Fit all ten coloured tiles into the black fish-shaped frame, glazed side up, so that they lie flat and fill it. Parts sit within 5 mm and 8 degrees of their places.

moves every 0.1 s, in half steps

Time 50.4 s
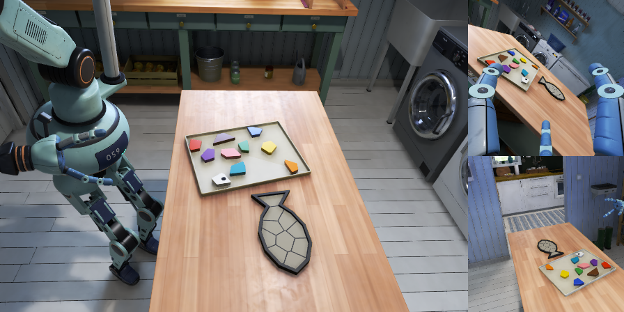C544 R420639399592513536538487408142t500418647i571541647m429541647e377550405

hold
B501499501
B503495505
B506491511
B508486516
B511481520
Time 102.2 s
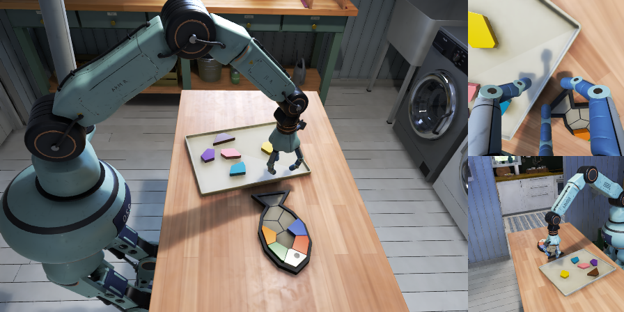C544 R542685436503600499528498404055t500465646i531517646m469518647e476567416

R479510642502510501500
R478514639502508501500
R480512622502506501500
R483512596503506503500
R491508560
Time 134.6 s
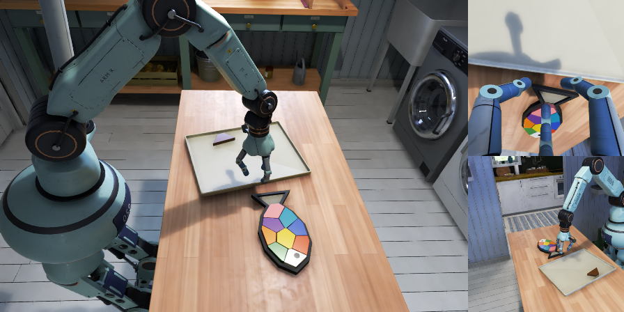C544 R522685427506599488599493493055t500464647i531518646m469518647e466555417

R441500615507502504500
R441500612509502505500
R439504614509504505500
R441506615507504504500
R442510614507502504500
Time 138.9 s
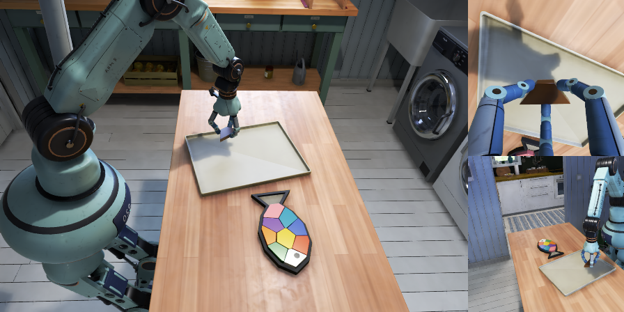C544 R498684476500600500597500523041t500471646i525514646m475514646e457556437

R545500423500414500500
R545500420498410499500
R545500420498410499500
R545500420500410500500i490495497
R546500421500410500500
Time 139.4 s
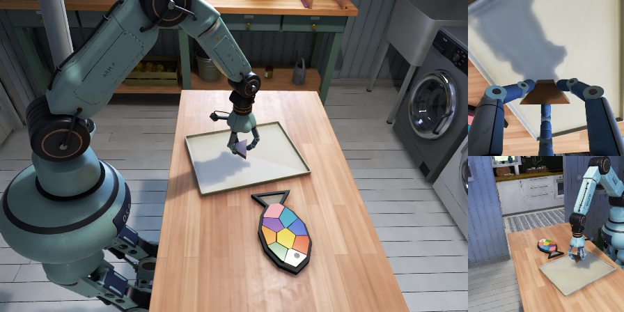C544 R509685457500600500557500582041t500471646i525514646m475514646e463555425

R546500421498410499500
R543500421498410499500
R543500421498410499500
R543502421498410499500
R546504421498410499500
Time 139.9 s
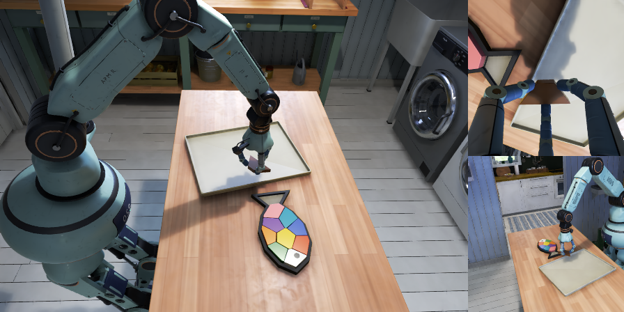C544 R522685433500600500468500595041t500471646i525514646m475514646e468556415

R545510423500412500500
R545514423500410500500
R540516429498418499500
R533516439498430499500
R524512457498450499500
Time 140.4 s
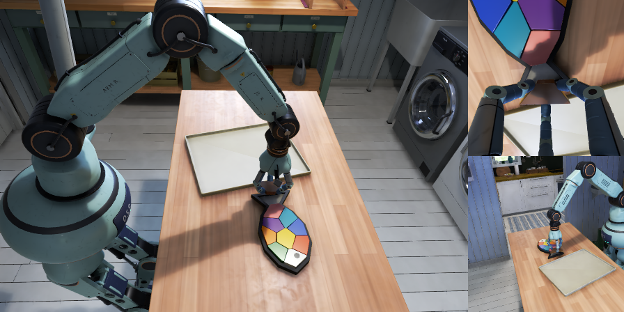C544 R533688414500600500412500547041t500471646i525514646m475514646e475562405

R512506476500472500500
R505502491
R501502498498498499500
hold
hold
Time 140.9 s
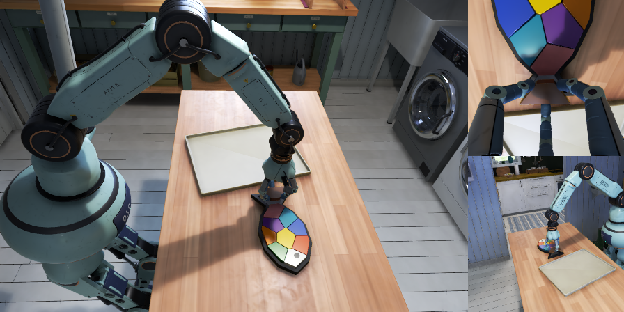C544 R535690410500600500406500535041t500471646i525514646m475514646e476563404

hold
R500504500500498500500
R500512500
R500520500
R502522501502500501500
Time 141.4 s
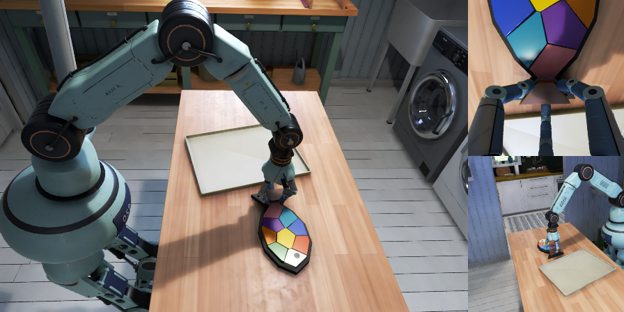C544 R535693411500600500406500534041t500471646i525514646m475514646e477565404

R502520501
R500514500
R500508500
hold
hold
Rt500506498i493495498m508496498
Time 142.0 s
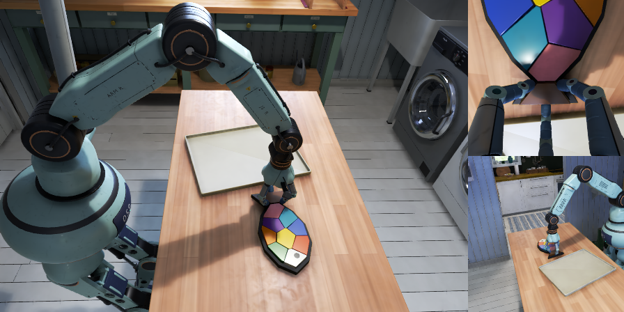C544 R535695411499600500406500535041t500471646i525514646m475514646e479567404

Rt500502499i497498499m503499499
Rt500499500i501501500m499500500
Rt500497500i503502500m497501500
Rt500496500i503502500m497502500
Rt500497500
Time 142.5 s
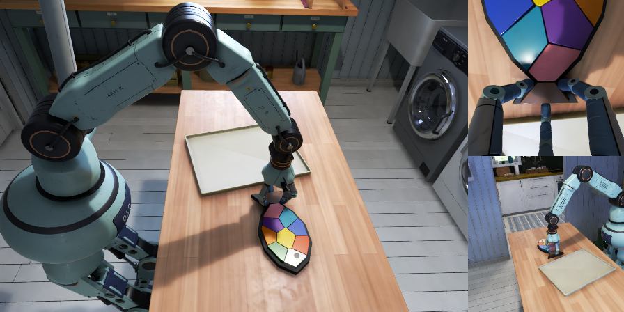C544 R535695411499600500406499534047t500468646i527516646m473516646e479567404

Rt500499500
hold
Ri501501500
hold
Ri501501500
Rm499500500
Ri501500500
Rt500494500i506503500m494504500
R500494500t500493500i508504500m492505500
R500484500i508504500m494504500
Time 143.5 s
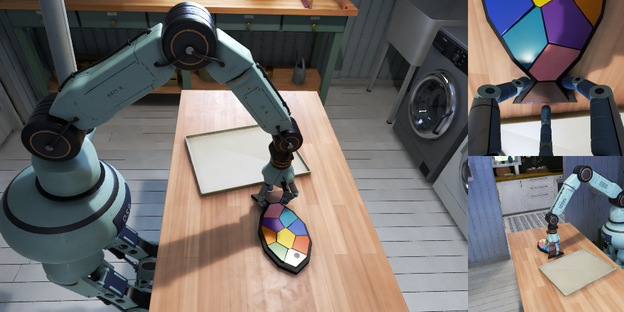C544 R535694411499600500406499534063t500461646i534520646m466520646e478567404

R500460500i503501500m498501500
R499438502
R491416508501502496500i499500500
R482406518504504493500
R464400535507506485500
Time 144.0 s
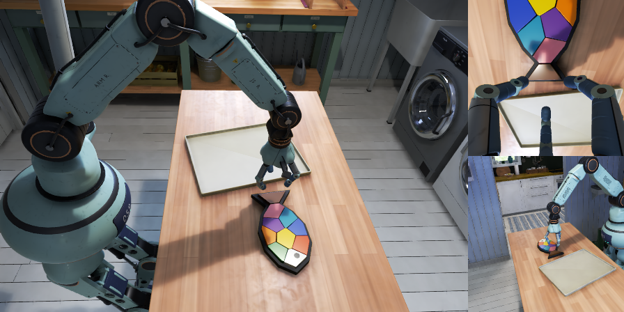C544 R532674414504600502407503536065t500460646i536521646m465520646e469555404

R449400551511508478500
R437400562513510472500
R432402568518512470500
R432400571518512470500
R434404568516510472500
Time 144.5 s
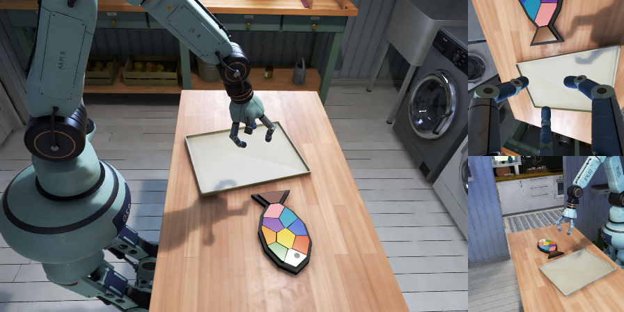C544 R516647432532594513415523547065t500460646i535521646m465520646e437533403

R441414560516510475500
R449426551515508479500
R467452535512504486500
R484478518505502494500
R495492509
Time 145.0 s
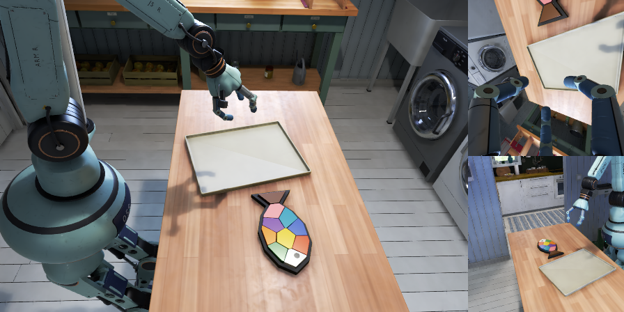C544 R507633442546587519421530554065t500460646i535521646m465520646e416527398

R499498504502500501500
R500500500
hold
hold
hold
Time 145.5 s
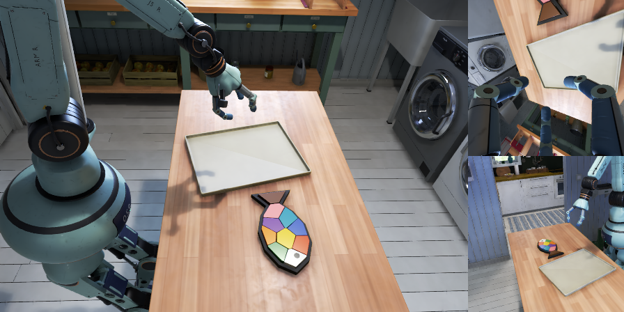C544 R506633442546587520421529554065t500460646i535521646m465520646e416527398

hold
hold
hold
hold
hold
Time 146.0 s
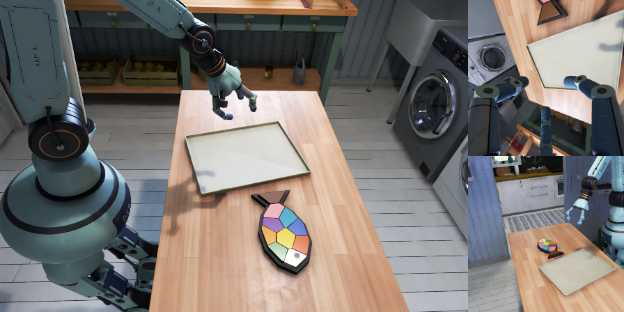C544 R506633442546587520421529554065t500460646i535521646m465520646e416527398

done
